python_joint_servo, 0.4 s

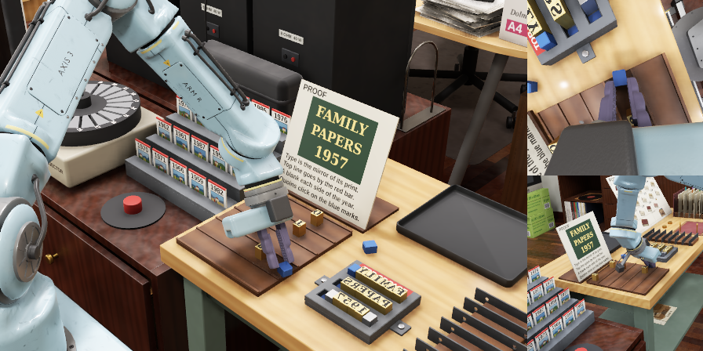R joints -36 61 -40 109 -4 38 100, 509 -38 20, -15 -55 -82, -97 26 0, 16. Torso joints 505. Base. Camera -194 -706 769, 60 61 -53, 71 -70 -1
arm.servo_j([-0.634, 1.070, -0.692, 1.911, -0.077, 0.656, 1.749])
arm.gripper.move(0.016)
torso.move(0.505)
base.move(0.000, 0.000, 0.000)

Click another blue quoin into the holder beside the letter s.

arm.servo_j([-0.634, 1.065, -0.694, 1.915, -0.079, 0.654, 1.748])
arm.gripper.move(0.000)
